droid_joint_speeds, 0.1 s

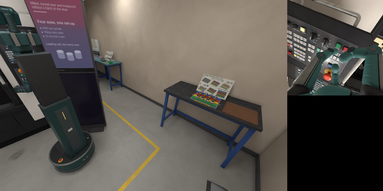R joints -15 17 63 -84 -77 14, 634 -60 157, 91 -41 -5, 41 90 17, 10, tips 0 0 152, 17 10 113, -17 10 112. Torso joints 824. Base. Camera -1293 347 775, 40 -77 -50, -88 -48 4

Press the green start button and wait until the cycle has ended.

[0.01, 0.07, -0.12, -0.01, 0.01, 0.05, 0.93, 0.000, 0.000, 0.000, 0.000, 0.000, 0.000, 0.000, 0.000, 0.000, 0.000, 0.000, 0.000, 0.00]
